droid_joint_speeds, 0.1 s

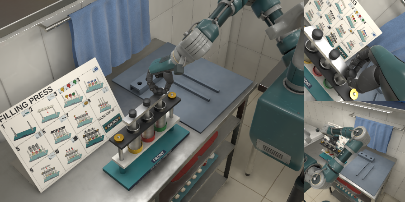R joints 124 15 -99 115 82 -70 85, 434 127 268, 1 0 -100, 94 33 1, 16, tips 15 30 124, 24 61 125, 6 62 125, -10 43 56, -22 41 51. Torso joints 639. Base. Camera -121 808 1036, 48 -55 -68, -76 -65 -1

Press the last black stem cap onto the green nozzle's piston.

[-0.05, -0.01, -0.04, 0.01, -0.06, 0.02, 0.03, 0.99, 0.000, 0.000, 0.000, 0.000, 0.000, 0.000, 0.000, 0.000, 0.000, 0.000, 0.000, 0.000, 0.000, 0.000, 0.000, -0.001, 0.000, 0.000, 0.00]
